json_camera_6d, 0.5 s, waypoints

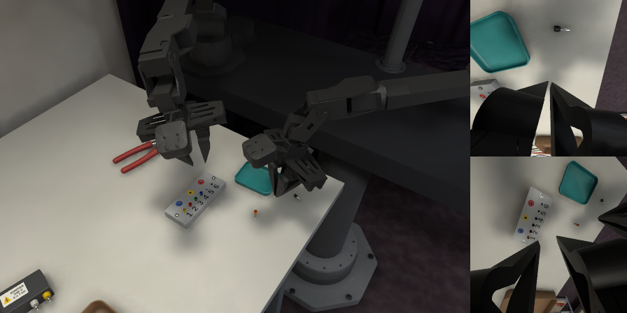R -71 6 685, 22 73 65, 97 -22 -9, 23. L 84 71 732, -25 77 59, 48 63 -61, 4. Camera 1433, -1 -70 -71
{"right": {"position": [-0.071, 0.006, 0.685], "rotation": [-0.080, -0.651, 0.755, 0.971, -0.221, -0.088], "gripper": 0.023}, "left": {"position": [0.084, 0.071, 0.732], "rotation": [0.839, -0.130, 0.529, 0.482, 0.628, -0.611], "gripper": 0.004}}

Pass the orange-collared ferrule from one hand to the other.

{"right": {"position": [-0.071, 0.005, 0.685], "rotation": [-0.080, -0.651, 0.755, 0.971, -0.221, -0.088], "gripper": 0.023}, "left": {"position": [0.068, 0.084, 0.725], "rotation": [0.946, 0.157, 0.283, 0.097, 0.697, -0.711], "gripper": 0.004}}
